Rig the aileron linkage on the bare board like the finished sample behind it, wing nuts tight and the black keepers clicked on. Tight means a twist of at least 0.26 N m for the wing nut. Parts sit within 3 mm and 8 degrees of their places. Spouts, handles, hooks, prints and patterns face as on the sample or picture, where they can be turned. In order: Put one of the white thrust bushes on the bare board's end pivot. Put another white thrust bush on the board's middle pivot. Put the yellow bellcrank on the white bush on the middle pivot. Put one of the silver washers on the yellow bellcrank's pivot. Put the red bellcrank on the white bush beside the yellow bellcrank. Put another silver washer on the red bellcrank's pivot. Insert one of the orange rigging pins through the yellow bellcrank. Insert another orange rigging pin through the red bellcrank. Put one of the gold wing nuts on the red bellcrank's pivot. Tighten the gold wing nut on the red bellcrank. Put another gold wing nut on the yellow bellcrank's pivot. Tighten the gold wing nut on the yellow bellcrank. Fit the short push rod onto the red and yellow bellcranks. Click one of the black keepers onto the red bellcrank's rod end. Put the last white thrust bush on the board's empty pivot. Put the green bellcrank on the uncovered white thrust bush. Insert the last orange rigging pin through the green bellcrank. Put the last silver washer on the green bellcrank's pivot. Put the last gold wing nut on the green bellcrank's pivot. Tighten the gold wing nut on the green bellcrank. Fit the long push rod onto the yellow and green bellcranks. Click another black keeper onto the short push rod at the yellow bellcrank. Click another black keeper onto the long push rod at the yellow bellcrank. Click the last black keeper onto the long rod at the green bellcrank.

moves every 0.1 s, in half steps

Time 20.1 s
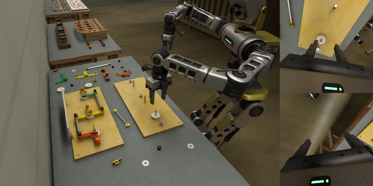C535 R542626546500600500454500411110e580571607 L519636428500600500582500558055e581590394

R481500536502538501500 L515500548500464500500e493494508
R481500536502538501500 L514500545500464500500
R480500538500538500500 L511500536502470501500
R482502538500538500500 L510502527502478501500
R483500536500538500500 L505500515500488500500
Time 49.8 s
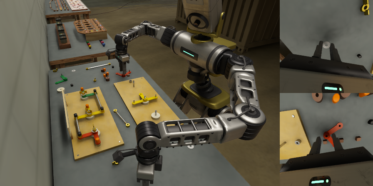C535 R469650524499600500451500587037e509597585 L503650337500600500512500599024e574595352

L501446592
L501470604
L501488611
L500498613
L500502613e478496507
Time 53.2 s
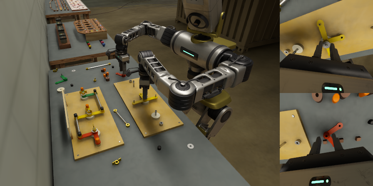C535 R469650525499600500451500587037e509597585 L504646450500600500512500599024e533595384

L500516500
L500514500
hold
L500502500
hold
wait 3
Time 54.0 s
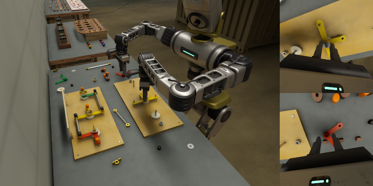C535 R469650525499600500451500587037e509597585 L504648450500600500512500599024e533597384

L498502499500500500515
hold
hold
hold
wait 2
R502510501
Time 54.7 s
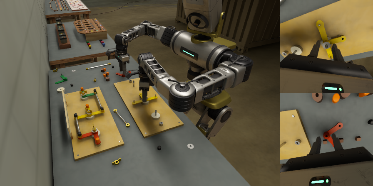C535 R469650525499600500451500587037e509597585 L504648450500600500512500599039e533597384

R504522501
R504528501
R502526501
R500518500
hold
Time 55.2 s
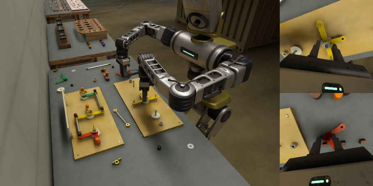C535 R470656525500600500451500587037e509597585 L504648450500600500512500599039e533597384

hold
R500498500500500500475
hold
hold
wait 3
R500488500e502506501 L500486500
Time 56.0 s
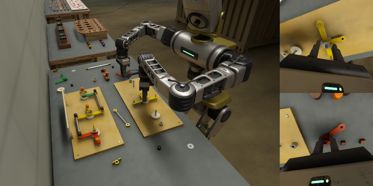C535 R470656525500600500451500587021e509597585 L504648450500600500512500599039e533597384

R500470500e502508501 L500470500
R501444498e498504499 L504454495
R501426496501498498500e491498497 L509446486
R507430487501490498500 L522460463
R511448476500482500500 L533480442
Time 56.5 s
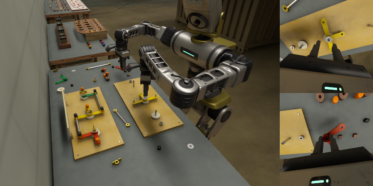C535 R470642524500600500449500586021e508597585 L506637446499600500512500599039e535591380

R516470461500472500500 L545494421
R521488452500466500500 L552498408
R525498447500462500500 L556502403
R525500447500462500500 L556502403
R523502447500462500500 L556500403e601496436
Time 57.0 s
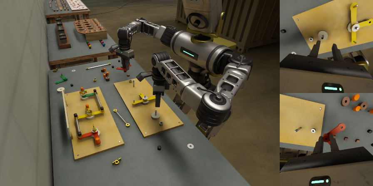C535 R475638513499600500427499569021e498590579 L518637425499600501512500599039e556593360

R523502447498462499500 L556500403
R523500447499462497500 L556500403
R523498447500462500500 L556500403
R523500447500462500500 L556500403
R524500449500462500500 L556500403
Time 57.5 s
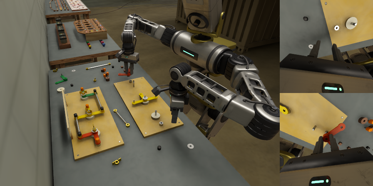C535 R482638497500600500407500536021e487581569 L535636396500600501512499599039e588593348

R523500449498462499500e465466449 L556500403
R523500447498462499500 L556502403
R523498447500462500500 L554508409
R525500447500462500500 L547512417498500499500
R523500449500462500500 L534514440
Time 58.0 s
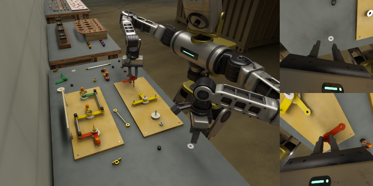C535 R488638483500600500400500501021e477573553 L549638372500600501512499599039e617592350

R523500449498462499500 L522512463
R523500447498462499500 L510506483
R523500447500462500500e482480432
R523500447500462500500e486478433 L498500499
R523500449500462500500
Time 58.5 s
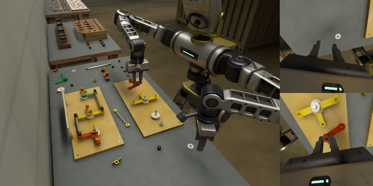C535 R495638469500600500406500466021e472568535 L552639367500600500512500599039e622592352

R524500449500462500500
R524500449500462500500
R523500447498462499500
R523500447498462499500
R523500447500462500500
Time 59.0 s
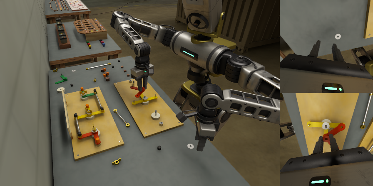C535 R501638455500600500424500435021e470567518 L551639367500600500512500599039e622592352

R523498447500462500500
R523500449500462500500
R523500449498462499500
R523500447498462499500e512500443
R523500447500462500500
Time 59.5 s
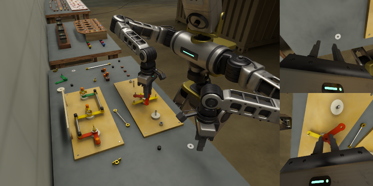C535 R507638441500600500452500412021e471568501 L551639367500600500512500599039e622592352

R523500447500462500500
R524500449500462500500
R524500449498462499500
R523500449498464499500
R521502454500468500500
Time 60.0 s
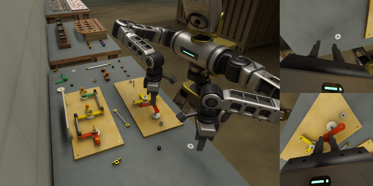C535 R514638426500600500485500401021e476571487 L551639367500600500512500599039e622592352

R517506466500474500500
R510512478500484500500
R504516489497492501500
R501512496
R500506500500500500500
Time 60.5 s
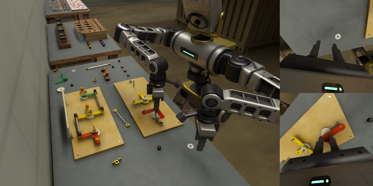C535 R516641421500600500499500400021e478573481 L551639367500600500512500599039e622592352

hold
hold
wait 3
R498500499
R497502501
R497506501
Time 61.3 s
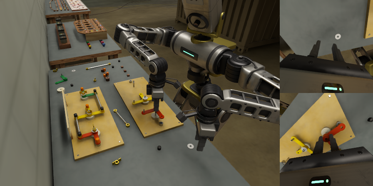C535 R516641421500600500499500400021e478573481 L551639367500600500512500599039e622592352

R498510499
R500512500
R500514500
R500518500
R500520500
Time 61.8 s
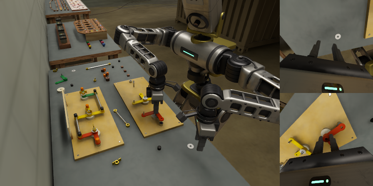C535 R516645421500600500499500400021e478575481 L551639367500600500512500599039e622592352

R500514500
hold
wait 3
R501504498
R503502497
hold
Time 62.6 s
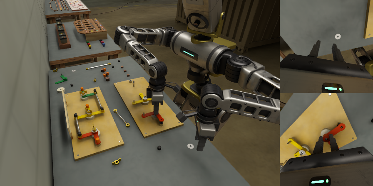C535 R516646421500600500498500400021e478576480 L551640367500600500512500599039e622592352

R501500496
R501500498
R500502500
R499504502
hold
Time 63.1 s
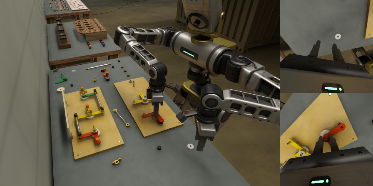C535 R516647421500600500499500400021e478576480 L551639367500600500512500599039e622592352

hold
hold
R500508500
R500518500
R500518500
R500510500500500500516
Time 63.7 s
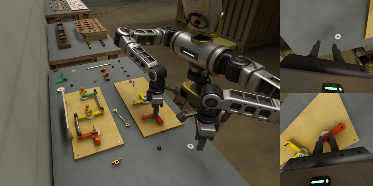C535 R516649421500600500498500400021e478578480 L551639367500600500512500599039e622592352

hold
hold
hold
hold
hold
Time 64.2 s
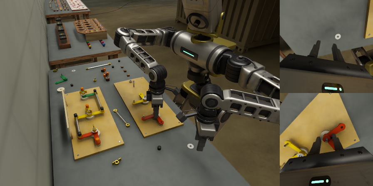C535 R516650421500600500498500400037e478578480 L551639367500600500512500599039e622592352

R500486500
R500472500
R500462500
R499460502 L501506503
R495474507 L499530515
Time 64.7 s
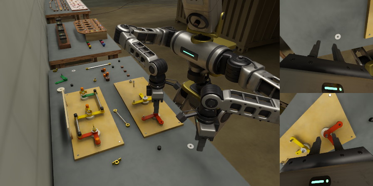C535 R516642421500600500499500400037e478574481 L552641367500600500512500599039e622592352

R488490517500498500492e493488519 L496556528
R471498539500496500500e481490542 L493564549
R458500559500496500500 L492556559
R445500578500494500500 L493536549
R438502586500492500500 L496516528
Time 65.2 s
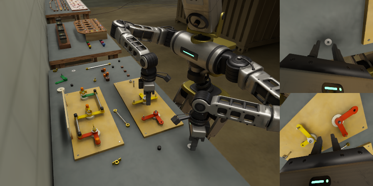C535 R505641436500600499503499400029e472573495 L550654379500600500512500599039e617596350

R434500589500492500500 L500504513
R435500592502492501500
R434500591502492501500e493502616
R434500591502492501500
R436500590503492499500
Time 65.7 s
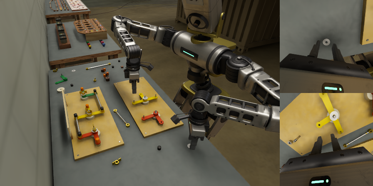C535 R489641458500600499510499400029e468574526 L550654380500600500512500599039e616596350

R435500592503492499500
R434500591500492500500
R434500589499492502500
R436500590502492501500e539518593
R435500592502492501500e544516584
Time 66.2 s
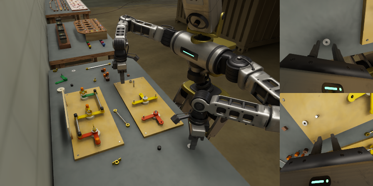C535 R471641484500600500518500402029e476580554 L550654380500600500512500599039e616596350

R434500591502492501500e545520576
R434500591500492500500e546520563
R434500589500490500500 Le498494499
R434500589502490501500
R437506588502492501500
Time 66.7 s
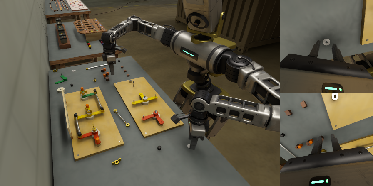C535 R453641509501600500525500403029e488585570 L550654380500600500512500599039e616595350

R440514585502494501500
R452520568502494501500
R465522549
R481514525499496502500
R493504508499498502500
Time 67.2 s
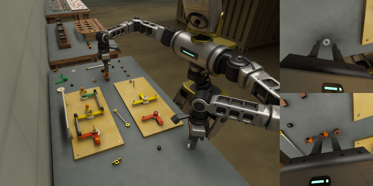C535 R443646522500600500530499404029e493588575 L550654380500600500512500599039e616595350

R498500499
hold
R500500500
hold
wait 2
L497512501
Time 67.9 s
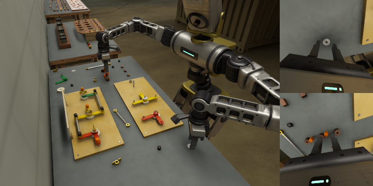C535 R443646522500600500529500404029e493588575 L550654380500600500512500599039e616595350

L497522501
L498524499
L500516500
L500508500
hold
hold
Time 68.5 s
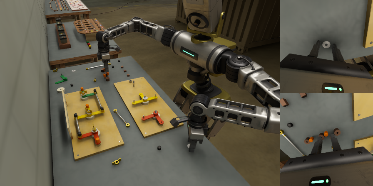C535 R443646522500600500529500404029e493588575 L550658380500600500512500599039e615596350

L500504500500500500475
hold
hold
hold
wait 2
L500490500
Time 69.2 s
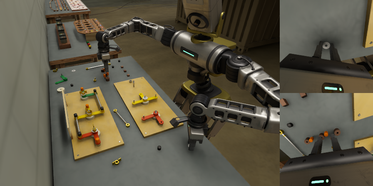C535 R443646522500600500529500404029e493588575 L550658380500600500512500599023e615596350

L497472501
L489444513
L477426530
L458430551
L444446569
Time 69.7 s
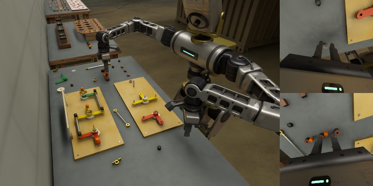C535 R443645522500600500529500404029e493588575 L543643388500600500512500599023e606595348

L433468580e367494499
L429486585e362496512
L431498588e369500523
L431500588
L433500582
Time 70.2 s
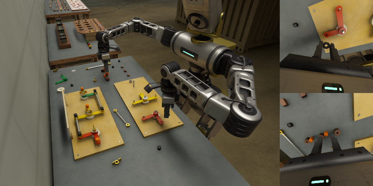C535 R443645522500600500529500404029e493589575 L525640411501600500512500599023e571594353

L440504572
L456512552
L473518533
L488516515
hold
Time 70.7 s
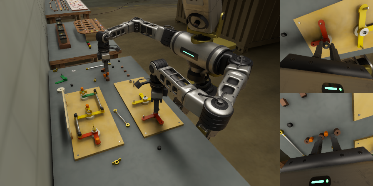C535 R443646522500600500529500404029e493589575 L516643421500600500512500599023e555596361

hold
L500500500
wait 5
L497502501
L495504502
L497508501
L500510500
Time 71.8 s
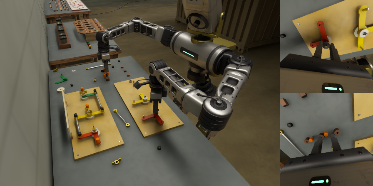C535 R443646522500600500529500404029e493589575 L516644421500600500512500599023e555597361

L500512500
L500514500
L500516500
L500514500
hold
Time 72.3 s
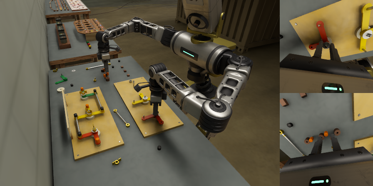C535 R443646522500600500529500404029e493589575 L516648421500600500512500599023e555598361

hold
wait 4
L498500499500500500515
hold
hold
hold
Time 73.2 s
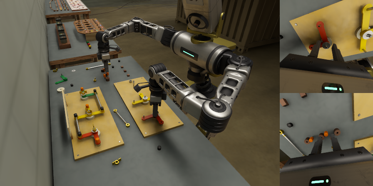C535 R443646522500600500529500404029e493589575 L515648421500600500512500599038e555599361

hold
hold
R504512501
R506524502
R505530504
R502528501
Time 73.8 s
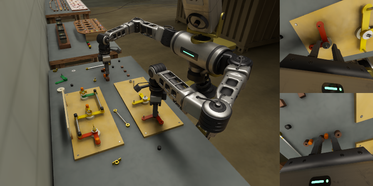C535 R444650523500600500529500404029e493589576 L515648421500600500512500599038e555599361

R500516500
hold
R500500500
R500500500500500500477
hold
hold
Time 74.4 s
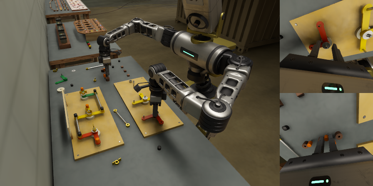C535 R444652523500600500529500404014e493590576 L515648421500600500512500599038e555599361

hold
hold
hold
R500486500 L500488500
R500470500 L500472500
R500446500 L499454496
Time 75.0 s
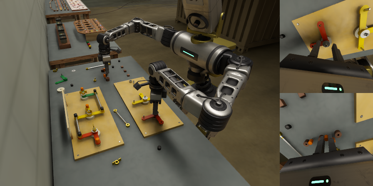C535 R444647523500600500529500404013e493589576 L515644421500600500512500599038e555597361

R503430499 L495446485500498500500
R511436487 L484460460500492500500
R525454471 L476480436500488500500
R543476450501502498500 L470494413500486500500
R560492432 L463498400500486500500
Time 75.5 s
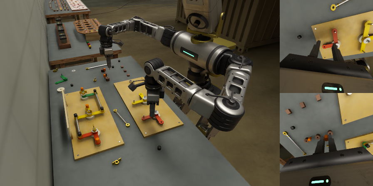C535 R451635515500600500529500404013e492588575 L510636405500600500503500600038e560593357

R570500423500502500500e480484480 L461502395500484500500
R574502418500504500500e472476471 L461502395500482500500
R574500416 L461500395500482500500
R574500416 L458500396500484500500
R574500416498502499500 L458500396497484501500
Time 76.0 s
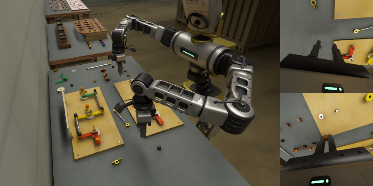C535 R469635495500600501527501404013e484582565 L500637380500600501489499599038e566593354

R576502417498504499500 L460500397497484501500
R576500417499504497500 L463504402497484501500
R574500416499504497500e458466409 L466510411499486502500
R572500417e463466400 L473514433500490500500
R568500422498502499500e472470399 L481514457498492499500
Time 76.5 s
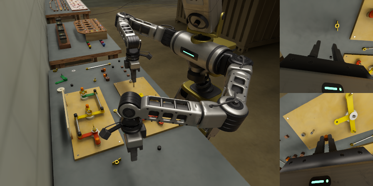C535 R491635471500600501524500403013e472574543 L491639355501600501476499597038e562592356

R556500439498502499500 L490510481497496501500
R539502457
R521516476500502500500
R508532490 L499498502
R501536498
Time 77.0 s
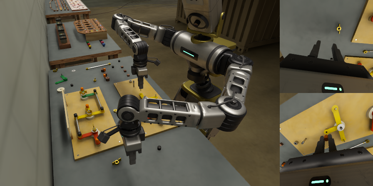C535 R498640463500600501523501403013e469572528 L490640353500600500475500597038e561592357

R498530499
R498518499
hold
hold
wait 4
R502502501
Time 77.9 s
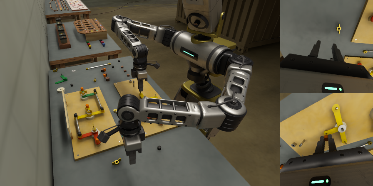C535 R498643463500600500523500403013e468574527 L490639354500600500475500597038e561592357

R502504501
R502506501
R503508499
R503512499
R500516500
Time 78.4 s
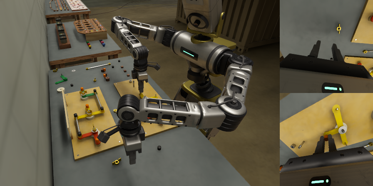C535 R498645463500600500522500403013e468575526 L490639354500600500475500597038e561592357

R500520500
R500520500
R500514500
hold
hold
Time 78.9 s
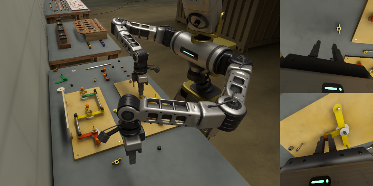C535 R498649463500600500523500403013e467578526 L490639354500600500475500597038e561592357

hold
R500500500500500500515
hold
hold
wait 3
R500486500
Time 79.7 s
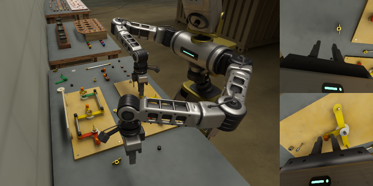C535 R498649463500600500523500403028e467578526 L490639354500600500475500597038e561592357

R500472500
R500466500e506474506
R497468501e506478508
R491480507500502500500
R479492518500504500500
